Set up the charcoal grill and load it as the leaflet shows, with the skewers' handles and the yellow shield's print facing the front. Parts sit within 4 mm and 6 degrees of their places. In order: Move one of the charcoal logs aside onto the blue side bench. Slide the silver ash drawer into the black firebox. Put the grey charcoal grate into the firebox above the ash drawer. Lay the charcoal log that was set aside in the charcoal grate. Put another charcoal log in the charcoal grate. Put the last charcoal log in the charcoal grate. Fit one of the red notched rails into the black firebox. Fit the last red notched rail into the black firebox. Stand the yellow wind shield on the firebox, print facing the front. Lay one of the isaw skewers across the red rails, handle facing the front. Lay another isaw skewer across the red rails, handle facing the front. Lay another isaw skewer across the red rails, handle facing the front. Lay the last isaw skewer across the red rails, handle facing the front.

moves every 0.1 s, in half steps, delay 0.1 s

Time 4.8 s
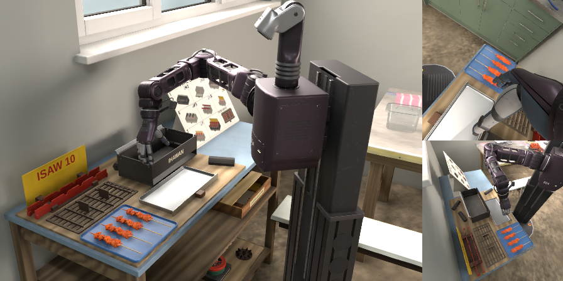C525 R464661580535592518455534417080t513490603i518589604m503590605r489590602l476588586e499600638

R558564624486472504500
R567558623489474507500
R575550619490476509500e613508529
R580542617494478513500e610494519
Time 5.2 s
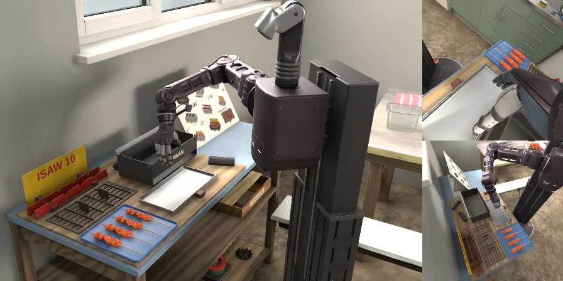C525 R475674605529594515470524408080t513490603i518589604m503590605r489590602l476588586e521608647

R585532610495478513500e604484511
R585522602499480515500
R586514593501482515500
R583508584502484513500
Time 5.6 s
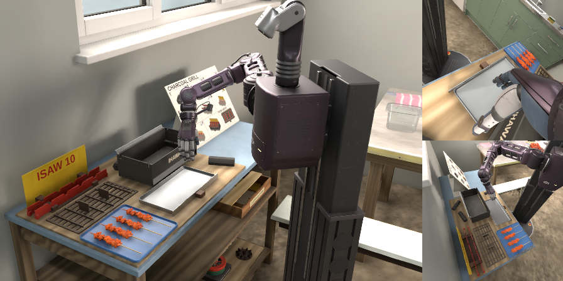C525 R492680627518597515481519404080t513490603i518589604m503590605r489590602l476588586e543606650

R577502576504484512500e562460488
R569498564505486510500e546450489
R559492555507488509500e543458487
R550490545506490508500e538474488
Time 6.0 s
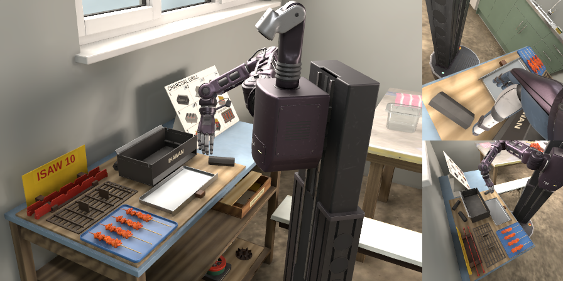C525 R507680642508598518489519403080t513490603i518589604m503590605r489590602l476588586e558599647

R543492536506492506500e529478489
R532494524504494506500e522486491
R518494515
R509496505
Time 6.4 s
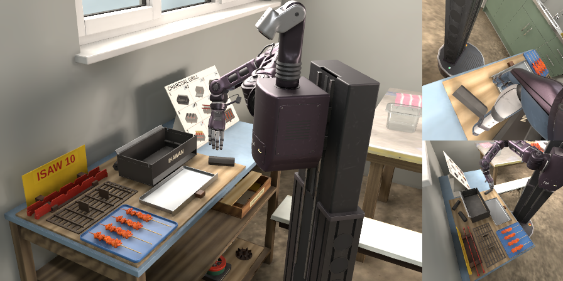C525 R515679649502598522493522403080t513490603i518589604m503590605r489590602l476588586e565595645

hold
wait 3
R497500497
hold
R498498495
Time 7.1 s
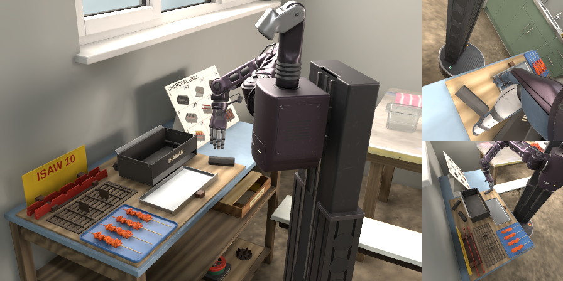C525 R516678650502598522493522403080t513490603i518589604m503590605r489590602l476588586e566594645

hold
hold
R499500497
Rt500501500i500499500m500499500r500499500l500499500
R499508497t500512501i500488501m500488500r500488500l500491504
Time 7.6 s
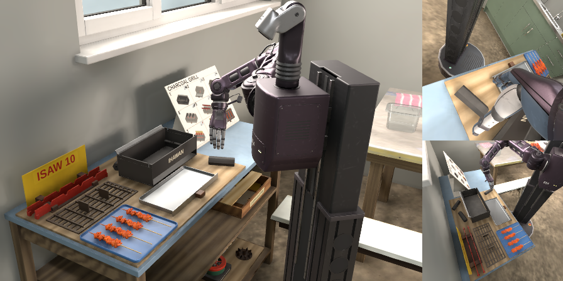C525 R516678649502598522493522403080t513490603i518589604m503590605r489590602l476588586e566594645

R499520497t500511501i500486501
R501530498t500514500i500487500m500488500r500489500l500493504
R501534498t500505500i500501500m500497500r500494500l501493503
R501534498t500507500i500498500m500498500r500493500l501493502
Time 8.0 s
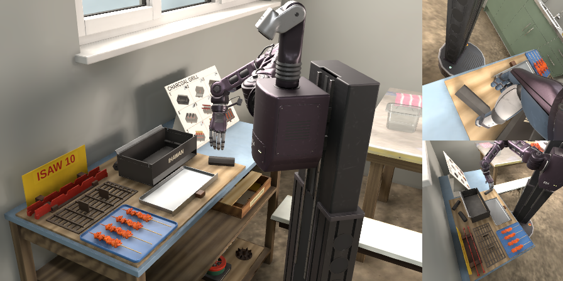C525 R516682649502598522493522403062t513502604i518575605m503578605r490578602l476579590e565596645

R501532498i500496500m500495500
R503532499i500496500
R501532498i500497500m500495500
R501532496t500505500i500498500m500500499
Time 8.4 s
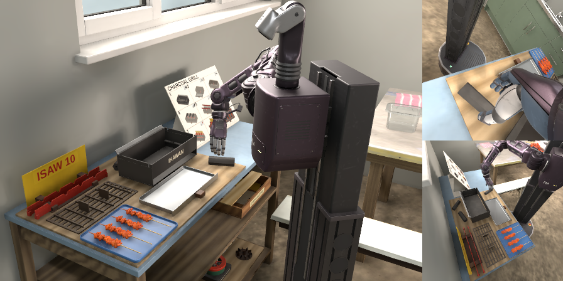C525 R517689649502598522493522403051t513508604i518572605m503573605r490571602l477572592e562599646

R501532496t500501500i500500499m500499500
R501534498t500499500i500499500
R499534497
R499532497
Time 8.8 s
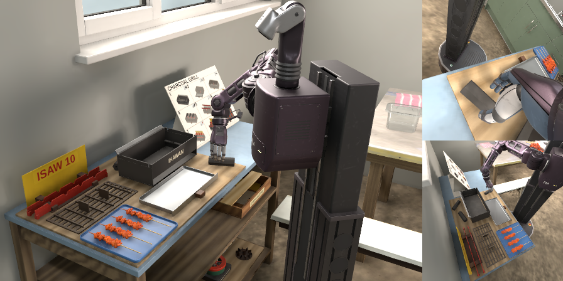C525 R517695649502598522493522403048t513510604i518571605m503571605r490571602l477572592e559602647

R499530497
R499520497
R499510497
hold
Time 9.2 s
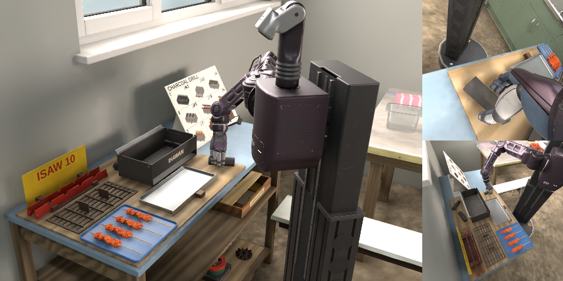C525 R517702649502598522493522403049t513509604i518570605m503570605r490571602l477572592e556605648

Rt500501500i500499500m500499500r500499500l500499500
Rt500512500i500488500m500488500r500488500l500488500
hold
Rt500511500i500489500m500488500r500488500l500490500
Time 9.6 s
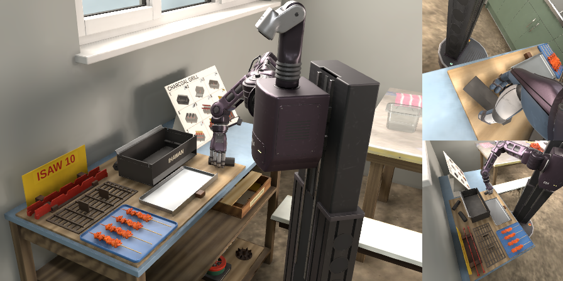C525 R517702649502598522493522403043t513511605i518567606m503567606r490568602l477569592e556605648

Rt500502499i500498499m500500499l500495500
Rt501506498i500497499m500501499r500497500
Rt501512497i500496499m500500499
Rr500498499
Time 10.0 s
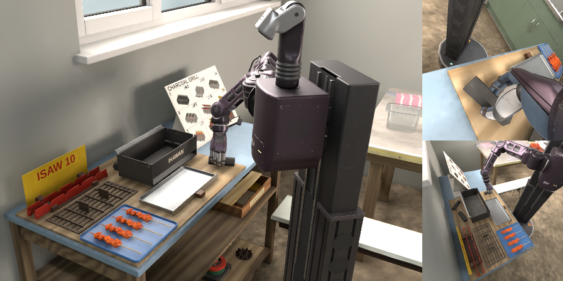C525 R517702649502598522493522403030t513517604i518560605m503560605r489558603l477558592e556605648

Rt500511498i500493499m500497500l500498500
hold
Rt500511498i500492498m500497499
hold
